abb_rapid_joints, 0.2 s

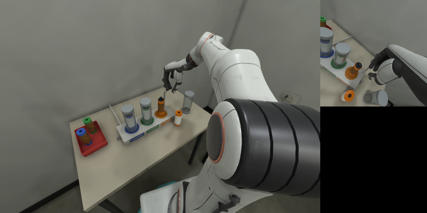R joints 25 -5 101 16 73 -83, 564 -90 226, 6 4 -100, 89 45 7, 14, tips 21 48 176, 33 84 178, 9 83 178, -14 57 93, -30 55 84. Torso joints 315. Camera 21 133 609, 72 -21 -67, -28 -96 0
MoveAbsJ [25.2,-5.2,101.2,16.0,72.6,-83.4], vmax, fine, tool0;
g_MoveTo 13.8;
Set_thumb [21.3,48.5,176.4];
Set_index [33.3,83.7,177.8];
Set_middle [8.6,83.5,177.7];
Set_ring [-13.8,57.0,93.5];
Set_little [-30.4,55.2,84.3];
Set_torso [315.2];

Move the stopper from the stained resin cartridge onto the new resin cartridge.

MoveAbsJ [19.3,-10.4,107.1,14.4,62.7,-68.4], vmax, fine, tool0;
g_MoveTo 12.9;
Set_thumb [21.3,48.8,176.6];
Set_index [33.8,83.8,178.1];
Set_middle [9.1,84.2,178.0];
Set_ring [-14.3,57.1,93.7];
Set_little [-29.9,55.3,84.6];
